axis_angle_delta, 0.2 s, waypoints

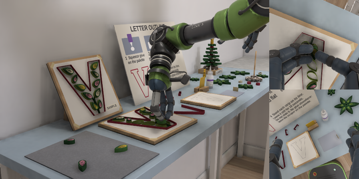R 447 -188 205, 63 5 -78, -22 -95 -24, 126, tips 0 -75 146, 12 74 147, -12 74 147. L 393 290 31, -15 5 -99, -36 93 10, 3, tips 0 10 129, 12 -10 131, -12 -10 131. Base. Camera -153 919 330, 70 -67 -24, -69 -72 -1

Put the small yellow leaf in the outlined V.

right position: 0.0 0.0 0.0; rotation: -0.03 -1.00 -0.06 0.1
left position: 0.2 0.1 -0.5; rotation: -0.04 -0.66 -0.75 0.1; gripper: 0.0; thumb: 0.0 -0.3 -0.1; index: 0.0 0.2 -0.1; middle: 0.0 0.2 -0.1
base: 0.0 0.0 0.0
